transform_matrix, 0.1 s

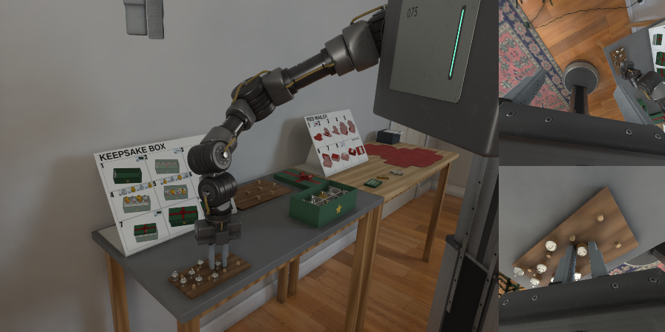R 486 -199 23, 0 0 -100, -96 -27 0, 22. L 570 118 573, 1 0 -100, 0 -100 0, 110. Base. Camera 484 586 546, -9 -95 -31, -100 9 3
right matrix: 0.267 -0.964 0.003 0.486 -0.964 -0.267 -0.002 -0.199 0.002 -0.002 -1.000 0.023; gripper: 0.022
left matrix: 1.000 -0.002 0.006 0.570 -0.002 -1.000 0.000 0.118 0.006 0.000 -1.000 0.573; gripper: 0.110
base: 0.000 0.000 0.000

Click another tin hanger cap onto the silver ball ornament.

right matrix: 0.266 -0.964 0.001 0.485 -0.964 -0.266 0.000 -0.199 0.000 -0.001 -1.000 0.022; gripper: 0.000
left matrix: 1.000 -0.002 0.007 0.571 -0.002 -1.000 0.001 0.118 0.007 -0.001 -1.000 0.573
